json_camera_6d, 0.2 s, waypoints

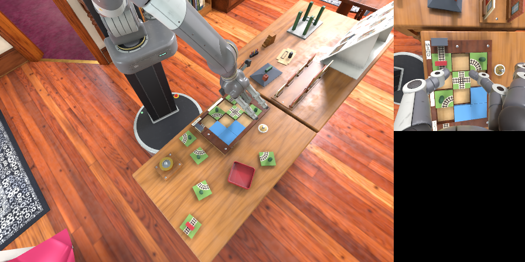R 189 -151 807, 39 29 87, 62 62 -48, 43, tips 0 -34 176, 30 121 160, 0 32 178, -30 122 159. Base. Camera 753, -9 -45 -89
{"arm": {"position": [0.189, -0.151, 0.807], "rotation": [0.682, -0.729, -0.059, 0.619, 0.619, -0.484], "gripper": 0.043, "thumb": [0.000, -0.034, 0.176], "index": [0.030, 0.121, 0.160], "middle": [0.000, 0.032, 0.178], "ring": [-0.030, 0.122, 0.159]}, "base": [0.000, 0.000, 0.000]}

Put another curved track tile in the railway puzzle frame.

{"arm": {"position": [0.205, -0.108, 0.782], "rotation": [0.733, -0.674, -0.097, 0.549, 0.670, -0.500], "gripper": 0.043, "thumb": [0.000, -0.034, 0.176], "index": [0.030, 0.124, 0.158], "middle": [0.000, 0.033, 0.178], "ring": [-0.030, 0.124, 0.158]}, "base": [0.000, 0.000, 0.000]}
